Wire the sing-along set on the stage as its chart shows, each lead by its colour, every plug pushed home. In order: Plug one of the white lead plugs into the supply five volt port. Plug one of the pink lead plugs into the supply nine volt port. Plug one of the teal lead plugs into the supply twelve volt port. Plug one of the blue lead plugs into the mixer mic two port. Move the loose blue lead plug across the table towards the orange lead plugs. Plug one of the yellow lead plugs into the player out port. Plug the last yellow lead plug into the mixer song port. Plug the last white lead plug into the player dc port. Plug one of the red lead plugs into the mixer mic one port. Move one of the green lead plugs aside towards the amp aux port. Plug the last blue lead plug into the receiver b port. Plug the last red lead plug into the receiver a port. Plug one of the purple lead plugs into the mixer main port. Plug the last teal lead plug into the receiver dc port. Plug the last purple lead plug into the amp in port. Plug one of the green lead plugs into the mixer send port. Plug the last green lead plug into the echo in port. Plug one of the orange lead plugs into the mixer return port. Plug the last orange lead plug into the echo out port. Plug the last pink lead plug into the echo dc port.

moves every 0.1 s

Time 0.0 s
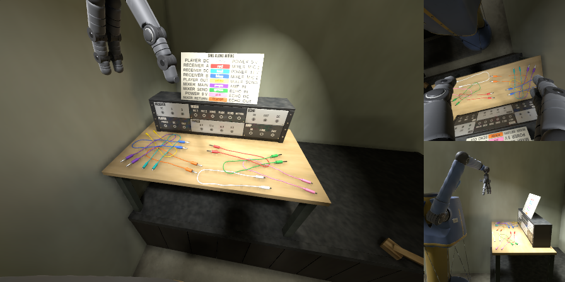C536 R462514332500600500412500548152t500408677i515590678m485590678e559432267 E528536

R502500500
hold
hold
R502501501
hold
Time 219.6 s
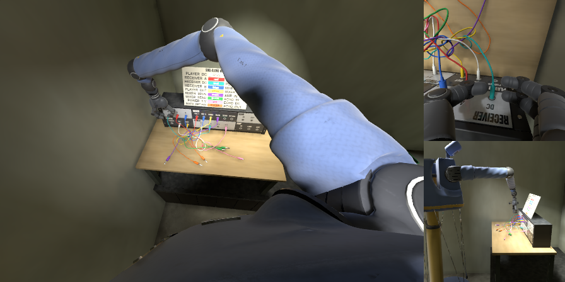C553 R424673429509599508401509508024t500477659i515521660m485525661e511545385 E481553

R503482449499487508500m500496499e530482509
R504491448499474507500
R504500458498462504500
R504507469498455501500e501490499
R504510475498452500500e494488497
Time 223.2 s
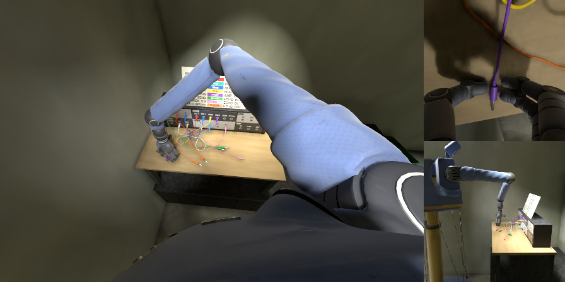C553 R430714373500600491593497462020t500478658i515521659m485521660e518559388 E481553

Rt500507496i500494498m500493497
Rt500513493i500489496m500489495
Rt500516491i500486494m500486493
Rt500515493i500487495m500487495
Rt500515492m500487495
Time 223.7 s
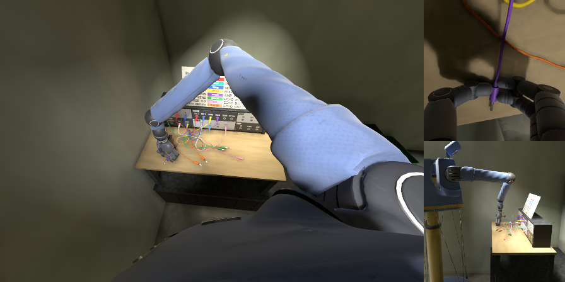C553 R430715372499600491593497462006t500485655i515513656m485514657e518559388 E481553

Rt500515492
Rt500512494i500490496m500488496
R502500500i500491496m500489496
R503493500500501500500t500513493i500490495m500488495
R504484500500503500500t500515491i500488494m500486494
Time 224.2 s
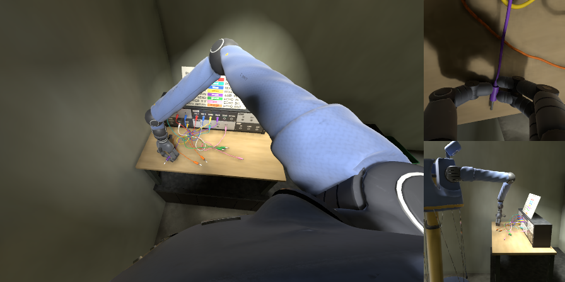C553 R430713372499600491592497462005t500486657i515513658m485514659e519559388 E481553

R505470501500507500500
R509460501500513500500t500513493i500490496m500488495
R516455503500524500500t500514492i500489495m500487494
R520457503500534500500t500516490i500487493m500485493
R523469504500541500500t500518488i500485491m500483491
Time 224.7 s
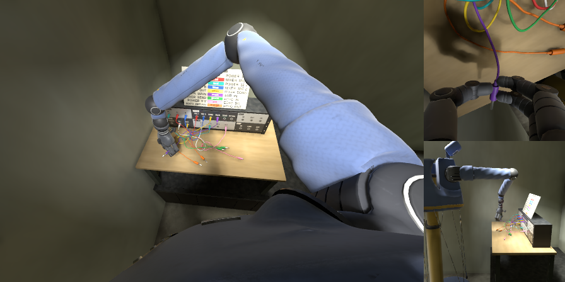C553 R436693374496600493574498433005t500486658i515513659m485514659e534549392 E481553

R524481505500544500500t500519487i500484491m500482490
R524488505500546499500e524505504
R522489504500545499500
R523489504500546499500
R523489503500545500500e519506502
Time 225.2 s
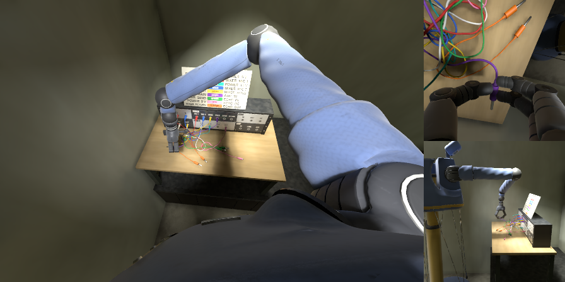C553 R447685376492600498501498400004t500486658i515512659m485514659e553552394 E481553

R524489504500545500500e514504501
R524489504500545499500e511502501
R528490505500546499500
R532491505500545499500
R541494506500545499500
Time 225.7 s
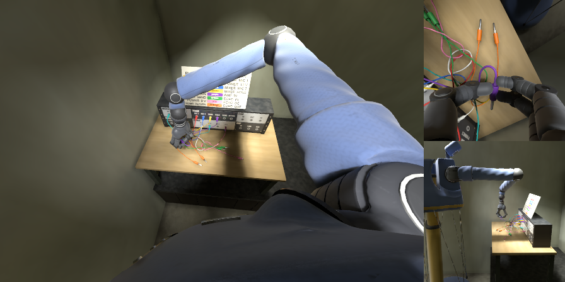C553 R459679379494600504432499426004t500486658i515512659m485514659e567553394 E481553

R549497506500544499500
R555500507500540499500e534502496
R558503507499535499500e536501494
R558506507499526499500e538502492
R558509507500517499500e540505490
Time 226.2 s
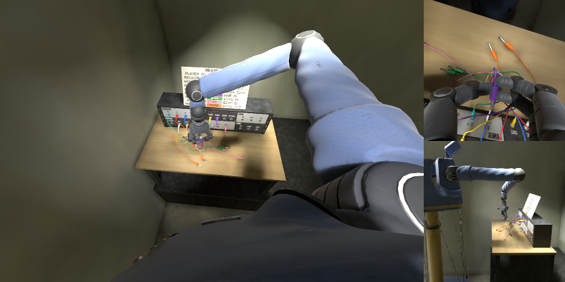C553 R488680383499600506400500493004t500486658i515512659m485514659e591555390 E481553

R557510507500509500500e544501488
R555513506500503500500
R548510506
R541509505
R530508503
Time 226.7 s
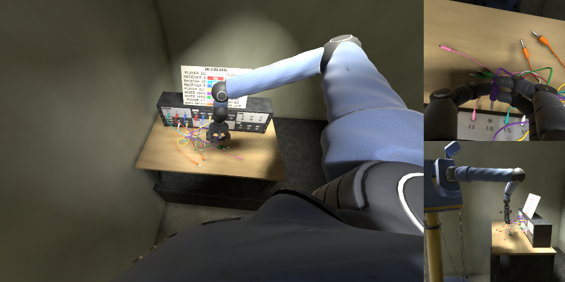C553 R514683386500600507400500501004t500486658i515512659m485514659e616556381 E481553

R521506502500500499500e508498497
R511503502
hold
hold
hold
